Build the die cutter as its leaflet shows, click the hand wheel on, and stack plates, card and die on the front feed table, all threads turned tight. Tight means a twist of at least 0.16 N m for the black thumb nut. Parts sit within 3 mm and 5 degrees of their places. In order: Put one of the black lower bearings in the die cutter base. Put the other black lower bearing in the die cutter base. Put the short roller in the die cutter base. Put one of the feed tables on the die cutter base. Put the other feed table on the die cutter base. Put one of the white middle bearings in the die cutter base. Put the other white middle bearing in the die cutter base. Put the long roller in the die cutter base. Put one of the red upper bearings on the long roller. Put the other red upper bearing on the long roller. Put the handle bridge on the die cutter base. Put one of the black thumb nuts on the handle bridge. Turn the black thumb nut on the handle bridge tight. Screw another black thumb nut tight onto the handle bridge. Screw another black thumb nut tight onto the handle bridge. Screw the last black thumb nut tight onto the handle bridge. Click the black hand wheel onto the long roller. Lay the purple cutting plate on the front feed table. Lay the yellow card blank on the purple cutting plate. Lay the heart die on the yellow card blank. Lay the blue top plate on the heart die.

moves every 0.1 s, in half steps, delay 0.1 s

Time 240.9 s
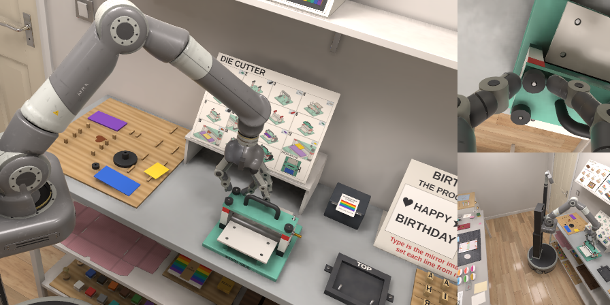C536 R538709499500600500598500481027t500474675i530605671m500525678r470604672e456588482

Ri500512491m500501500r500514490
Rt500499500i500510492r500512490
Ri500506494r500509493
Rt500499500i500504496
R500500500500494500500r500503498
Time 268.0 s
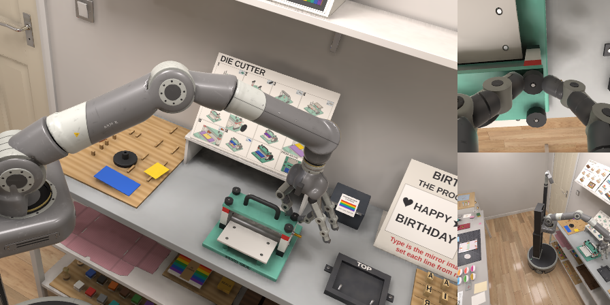C536 R581710477500600500583500444017t500478675i530607670m500518677r470607670e485616473

R500498500500512500500i500492505r500492505
R500498500500522500500
R500498500500524500500
R500498500500524500500
R500498500500526500500
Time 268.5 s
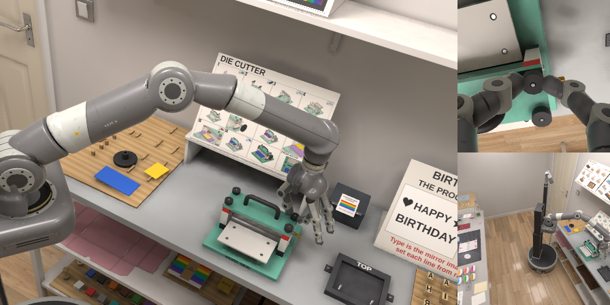C536 R581710477500600500571500430017t500478675i530600675m500518677r470600675e485616474

R500498500500526500500
R500498500500526500500
R500498500500526500500
R500498500500526500500
R500498500500524500500
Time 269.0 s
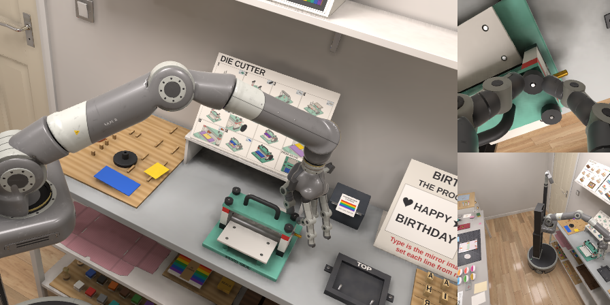C536 R581710477500600500552500415017t500478675i530600675m500518677r470600675e484616476

R500498500500518500500
R500498500500514500500
R500498500500510500500
R500498500500510500500
R500498500500510500500
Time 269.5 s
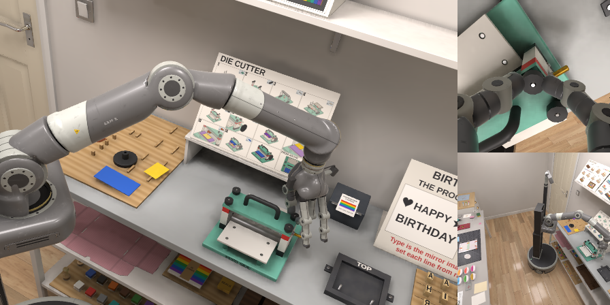C536 R580710477500600500542500409017t500478675i530600675m500518677r470600675e484617476

R500498500500510500500
R500498500500510500500
R500500500500500500500
hold
hold
